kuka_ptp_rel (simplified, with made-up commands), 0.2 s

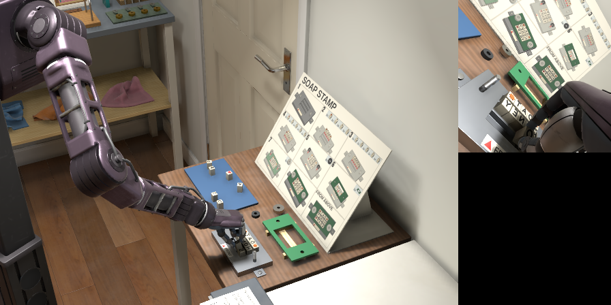R joints -40 48 -2 89 -38 -28 96, 249 -486 45, 13 -26 -96, 88 -41 23, 3, tips 13 27 104, 14 49 106, 6 37 53, -9 35 47, -18 35 43. Torso joints 914. Base. Camera -658 -1270 1140, 61 54 -57, 65 -76 -3

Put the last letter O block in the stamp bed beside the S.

PTP_REL {A1 0.14, A2 -0.84, A3 0.37, A4 -0.58, A5 -1.05, A6 0.59, A7 0.31}
GRIP(0.0)
